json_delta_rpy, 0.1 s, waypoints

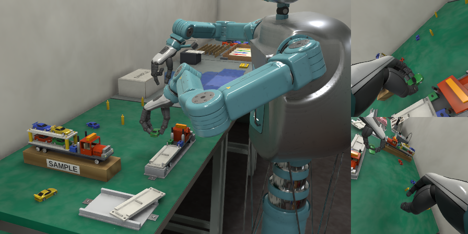R 471 -248 169, 0 1 -100, 87 50 0, 12, tips 15 28 125, 15 66 126, 6 43 74. L 479 51 84, 1 0 -100, -97 26 -1, 22, tips 15 -29 124, 24 -66 125, 7 -66 125. Base. Camera 407 1248 589, 1 -93 -36, -100 -1 1

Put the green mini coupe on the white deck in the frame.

{"right": {"position": {"x": 0.5, "y": 0.9, "z": -0.2}, "rotation": {"roll": 0.0, "pitch": 0.1, "yaw": 0.8}, "thumb": {"thumb_x": 0.4, "thumb_y": 0.8, "thumb_z": 0.0}, "index": {"index_x": -0.3, "index_y": 0.8, "index_z": 0.4}, "middle": {"middle_x": -0.1, "middle_y": 0.2, "middle_z": -0.9}}, "left": {"position": {"x": -40.8, "y": 45.3, "z": -11.4}, "rotation": {"roll": -0.2, "pitch": 0.7, "yaw": -4.4}, "grip": 0.08, "thumb": {"thumb_x": 0.7, "thumb_y": -12.5, "thumb_z": -3.5}, "index": {"index_x": -0.5, "index_y": 5.2, "index_z": -2.0}, "middle": {"middle_x": -0.3, "middle_y": 5.4, "middle_z": -2.4}}, "base": {"forward": -0.2, "left": -0.4, "turn_left": 0.0}}
